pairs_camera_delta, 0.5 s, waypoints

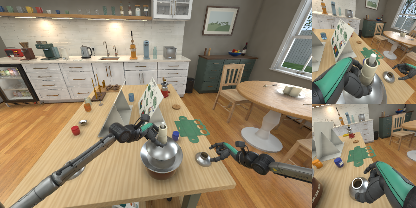R 297 263 660, -68 49 54, 32 -46 83, 43, tips 15 7 124, 15 86 126, 6 44 74, -10 40 66, -22 39 60. L 25 165 578, 70 65 32, -5 48 -87, 32, tips 15 -14 124, 15 -78 125, 6 -45 62, -10 -43 56, -22 -42 51. Base. Camera 619, 1 -87 -49

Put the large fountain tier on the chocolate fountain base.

R: position x=+0 y=+0 z=+0 grip=-1 thumb thumb_x=+0 thumb_y=+0 thumb_z=+0 index index_x=+0 index_y=+0 index_z=+0 middle middle_x=+0 middle_y=+0 middle_z=+0 ring ring_x=+0 ring_y=+0 ring_z=+0 little little_x=+0 little_y=+0 little_z=+0 | L: position x=-1 y=+12 z=+7 rotation rx=+0.1 ry=+0.0 rz=+0.0 grip=-16 thumb thumb_x=+3 thumb_y=-21 thumb_z=-3 index index_x=+2 index_y=+21 index_z=-4 middle middle_x=+0 middle_y=+0 middle_z=+0 ring ring_x=+0 ring_y=+0 ring_z=+0 little little_x=+0 little_y=+0 little_z=+0 | base forward=+0 left=+0 turn_left=+0.0
